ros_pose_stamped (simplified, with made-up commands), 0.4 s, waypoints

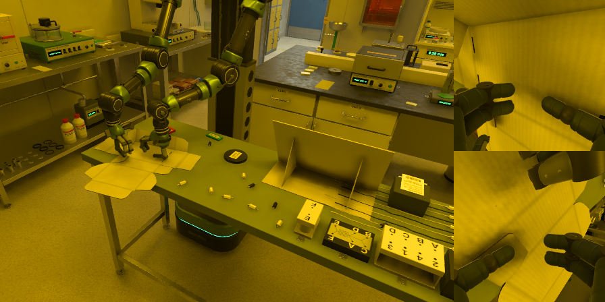R 620 -98 880, 16 56 -81, 23 78 58, 34, tips 0 -26 131, 12 25 130, -12 25 130. L 535 -45 863, 9 -53 -84, -11 84 -54, 30, tips 0 22 126, 12 -25 130, -12 -25 130. Base. Camera 1391 813 1608, -75 -41 -52, -50 87 4
right_pose: {position: {x: 0.6204, y: -0.0984, z: 0.8802}, orientation: {x: 0.135, y: 0.942, z: 0.303, w: 0.043}}
right_gripper: {position: 0.0336}
right_thumb: {thumb_x: 0.0000, thumb_y: -0.0260, thumb_z: 0.1307}
right_index: {index_x: 0.0115, index_y: 0.0247, index_z: 0.1305}
right_middle: {middle_x: -0.0115, middle_y: 0.0247, middle_z: 0.1305}
left_pose: {position: {x: 0.5346, y: -0.0452, z: 0.8626}, orientation: {x: -0.063, y: 0.957, z: -0.280, w: 0.028}}
left_gripper: {position: 0.0302}
left_thumb: {thumb_x: 0.0000, thumb_y: 0.0225, thumb_z: 0.1260}
left_index: {index_x: 0.0115, index_y: -0.0248, index_z: 0.1304}
left_middle: {middle_x: -0.0115, middle_y: -0.0248, middle_z: 0.1304}
base: {forward: 0.0000, left: 0.0000, turn_left: 0.000}

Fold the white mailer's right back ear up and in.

right_pose: {position: {x: 0.6207, y: -0.0965, z: 0.8774}, orientation: {x: 0.135, y: 0.942, z: 0.305, w: 0.044}}
right_gripper: {position: 0.0368}
right_thumb: {thumb_x: 0.0000, thumb_y: -0.0289, thumb_z: 0.1304}
right_index: {index_x: 0.0115, index_y: 0.0250, index_z: 0.1306}
right_middle: {middle_x: -0.0115, middle_y: 0.0250, middle_z: 0.1306}
left_pose: {position: {x: 0.5253, y: -0.0453, z: 0.8443}, orientation: {x: -0.067, y: 0.954, z: -0.291, w: 0.020}}
left_gripper: {position: 0.0561}
left_thumb: {thumb_x: 0.0000, thumb_y: 0.0484, thumb_z: 0.1352}
left_index: {index_x: 0.0115, index_y: -0.0251, index_z: 0.1305}
left_middle: {middle_x: -0.0115, middle_y: -0.0251, middle_z: 0.1305}
base: {forward: 0.0001, left: -0.0002, turn_left: 0.000}
